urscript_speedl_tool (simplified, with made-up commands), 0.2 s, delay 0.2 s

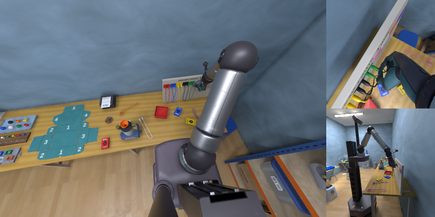R 253 679 616, -63 75 21, 77 57 27, 0, tips 18 39 106, 19 51 108, 7 46 62, -10 44 56, -22 42 51. Base. Camera 901, 0 86 51, 100 0 0

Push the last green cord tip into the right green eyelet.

speedl(in_tool([-0.002, -0.005, 0.002, 0.00, 0.00, 0.00]), a=5)
rq_move(255)
set_thumb([0.004, 0.021, -0.031])
set_index([0.005, -0.021, -0.031])
set_middle([0.000, 0.000, 0.000])
set_ring([0.000, 0.000, 0.000])
set_little([0.000, 0.000, 0.000])
set_base([-0.002, 0.000, 0.00])
